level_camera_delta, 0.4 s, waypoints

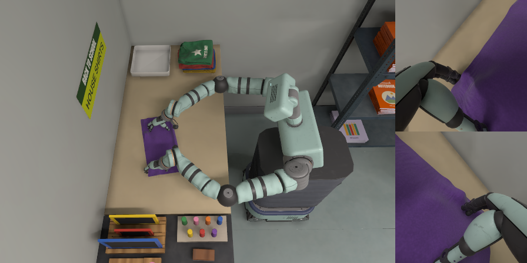R -227 1317 806, -2 100 0, -100 -2 -4, 81, tips 13 -11 103, 18 90 104, 3 90 105. L -221 1318 569, -2 100 0, 100 2 0, 81, tips 13 7 103, 18 -89 104, 3 -90 106. Base. Camera 2129, -1 86 52, 100 1 0

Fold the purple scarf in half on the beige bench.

R508502502500502500499t499501500i500500500m500500500 L504504502500502501500t501499500i500499500m501501500 B500500500
